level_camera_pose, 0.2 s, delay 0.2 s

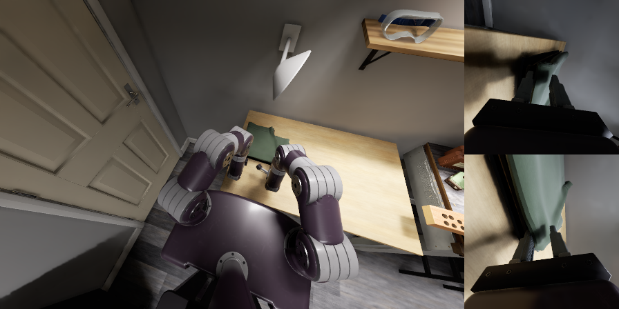R 263 851 439, 28 46 84, 14 -89 44, 34. L 71 852 502, 27 46 85, 14 -89 44, 34. Base. Head 20 60. Camera 1710, 0 87 49, 100 0 0
R566713360528546584514411544034 L518713376527546585514411544034 B500500500 E500500

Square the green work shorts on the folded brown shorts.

R564712353528546584513411544034 L516713369527546585514411543034
